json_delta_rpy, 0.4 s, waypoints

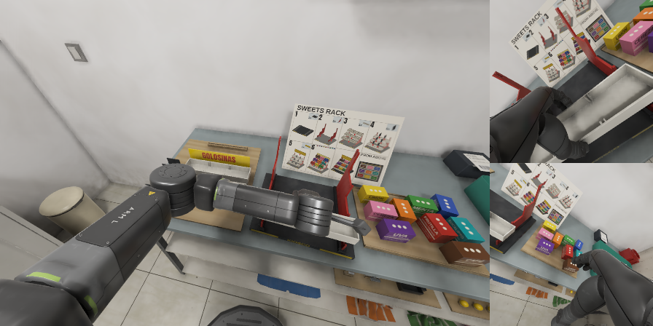R 166 -479 291, 0 0 -100, 95 -30 0, 96, tips 15 -12 123, 21 106 124, 4 106 125, -13 107 122, -28 104 102. L 401 -158 102, 7 -1 -100, -96 26 -7, 65, tips 18 -4 124, 21 -85 126, 3 -84 125, -10 -40 66, -21 -39 60. Base. Camera 86 4 611, 73 7 -68, 9 -100 0

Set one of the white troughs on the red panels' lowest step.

{"right": {"position": {"x": 0.0, "y": 0.1, "z": 0.1}, "rotation": {"roll": -0.2, "pitch": 0.0, "yaw": 0.3}, "thumb": {"thumb_x": -0.1, "thumb_y": 0.1, "thumb_z": 0.0}, "index": {"index_x": 0.0, "index_y": -0.1, "index_z": 0.0}, "middle": {"middle_x": 0.0, "middle_y": -0.1, "middle_z": 0.0}, "ring": {"ring_x": 0.0, "ring_y": -0.1, "ring_z": 0.0}, "little": {"little_x": 0.0, "little_y": -0.1, "little_z": 0.0}}, "left": {"position": {"x": 4.6, "y": 0.4, "z": -6.0}, "grip": 0.52, "thumb": {"thumb_x": -0.1, "thumb_y": -16.5, "thumb_z": -0.8}, "index": {"index_x": 0.3, "index_y": 8.0, "index_z": -0.2}, "middle": {"middle_x": 0.4, "middle_y": 8.8, "middle_z": -1.7}, "ring": {"ring_x": 0.0, "ring_y": -0.1, "ring_z": 0.1}, "little": {"little_x": 0.1, "little_y": 0.0, "little_z": 0.0}}, "base": {"forward": -0.2, "left": -0.1, "turn_left": 0.1}}
